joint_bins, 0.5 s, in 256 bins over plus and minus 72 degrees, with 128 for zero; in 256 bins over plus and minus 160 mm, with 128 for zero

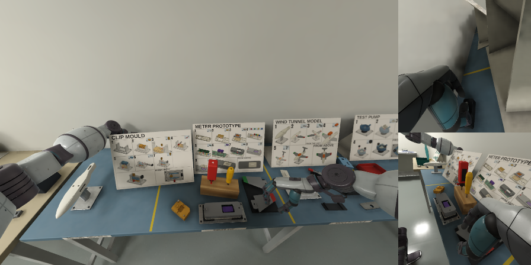R joints 64 90 -86 120 121 -37 -36, 389 -342 87, -30 30 -91, 71 71 0, 34, tips 21 31 153, 30 85 154, 6 86 154. L joints 72 45 -73 57 117 -55 -70, 812 347 32, 5 -10 -99, -45 89 -12, 6, tips 24 -39 133, 27 -77 136, 9 -54 93. Torso joints 554. Base. Camera 134 -4 688, 79 -3 -61, -4 -100 0

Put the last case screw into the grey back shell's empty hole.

128 128 128 128 128 128 128 73 128 128 128 128 128 128 128 128 128 127 127 128 127 129 129 127 14 128 128 128 128 128 128 128 128 128 128 128 128 128
